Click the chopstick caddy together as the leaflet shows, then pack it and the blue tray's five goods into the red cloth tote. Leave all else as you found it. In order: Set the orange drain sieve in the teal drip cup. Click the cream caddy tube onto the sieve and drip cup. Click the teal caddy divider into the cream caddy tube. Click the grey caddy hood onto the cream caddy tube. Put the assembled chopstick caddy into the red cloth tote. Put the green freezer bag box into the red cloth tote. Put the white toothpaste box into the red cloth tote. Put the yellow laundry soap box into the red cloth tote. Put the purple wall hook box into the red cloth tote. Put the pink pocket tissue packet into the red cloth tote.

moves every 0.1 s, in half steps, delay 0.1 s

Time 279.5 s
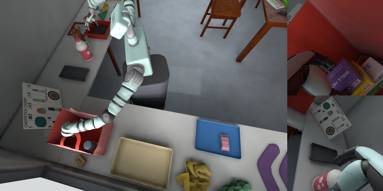C565 R377700509500600500422500437073t513496605i518582606m504582605e459660558 L338767311500600500584500446043t512490604i517435605m504434605e426714315

Lt501494500i500504500m500502500
L503498499t501500500i500500501m500501500
Lt500501500i500499500m500499500
Lt500501500i500498500m500498500
Lt499502500m500497500
L502494501t500502500i500497500m500497500
L504474501t500507500i500491500m500491500
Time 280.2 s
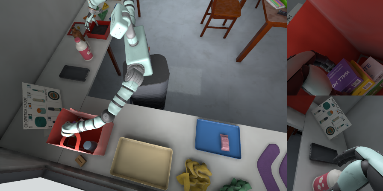C565 R377700509500600500422500437073t513496605i518582606m504582605e459660558 L338767311500600501584500446048t512493604i517432605m504432605e426715315

L504450501t500512500i500486500m500487500e505472487
L502426501i500486500m500487500
L502410501t501507500
L504404501
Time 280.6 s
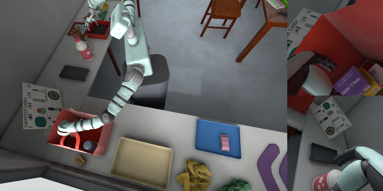C565 R377700509500600500422500437073t513496605i518582606m504582605e459660558 L338755311500600500584500446073t512504604i518418606m504419606e427709312

L504402501
L504402499500502500500
L508404496
L519410490500506500500
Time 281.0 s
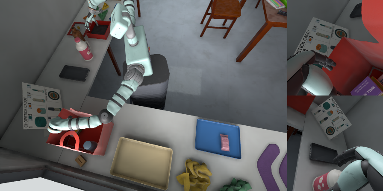C565 R377700509500600500422500437073t513496605i518582606m504582605e459660558 L339733311500600500584500445077t513505604i518416606m504417606e428700310

L529418485500510500500
L535442481500512500500
L535468481500512500500
L522486487500508500500
